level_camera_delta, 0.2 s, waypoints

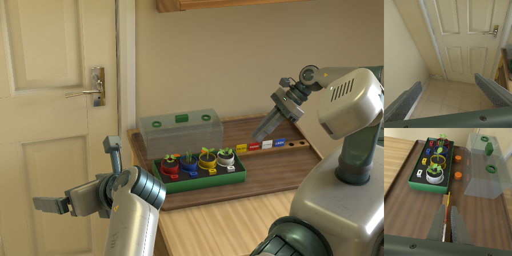R 268 1169 1716, -63 75 -19, -30 0 95, 15. L -199 806 967, -56 54 63, 77 6 63, 128. Base. Camera 1248, 3 56 83, 100 -5 0

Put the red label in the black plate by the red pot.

R500512500500500500500 L500500500 B500500500
